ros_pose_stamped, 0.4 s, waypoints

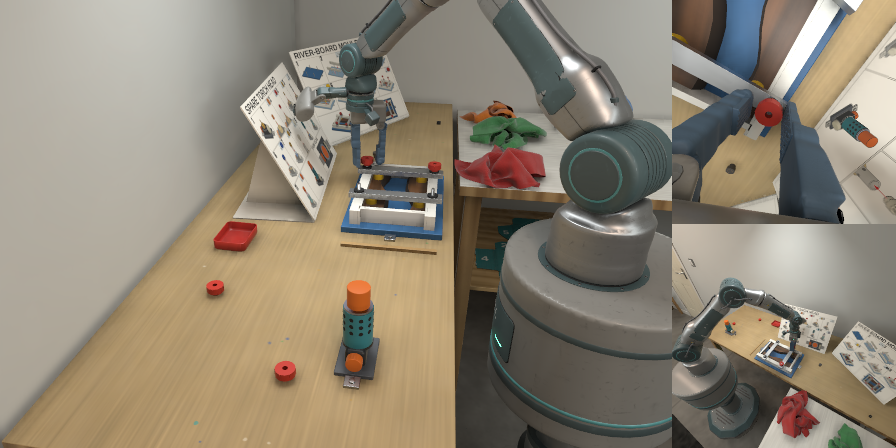R 463 -448 79, -1 -1 -100, 98 20 -1, 39. Base. Camera 355 831 598, 12 -87 -48, -99 -13 0
pose: {position: {x: 0.4634, y: -0.4478, z: 0.0795}, orientation: {x: -0.633, y: -0.774, z: 0.006, w: 0.001}}
gripper: {position: 0.0389}
base: {forward: 0.0000, left: 0.0000, turn_left: 0.000}

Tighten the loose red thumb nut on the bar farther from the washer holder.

pose: {position: {x: 0.4529, y: -0.4351, z: 0.0805}, orientation: {x: -0.204, y: -0.979, z: 0.001, w: 0.004}}
base: {forward: 0.0000, left: 0.0001, turn_left: 0.000}
